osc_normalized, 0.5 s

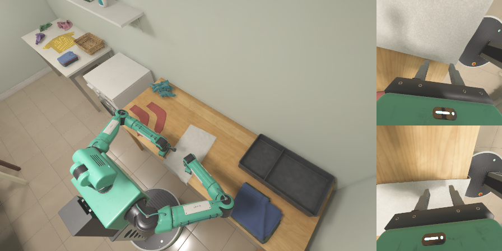R 486 -136 52, 0 -1 -100, -97 -23 0, 51. L 451 109 54, -1 -1 -100, -97 -23 1, 51. Base. Camera 207 -496 1415, 35 41 -84, 66 -75 -8

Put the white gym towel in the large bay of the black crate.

[0.026, 0.012, -0.023, -0.002, 0.007, -0.115, 0.08, 0.017, -0.003, -0.019, 0.006, 0.005, -0.125, 0.07, 0.000, 0.000, 0.000]
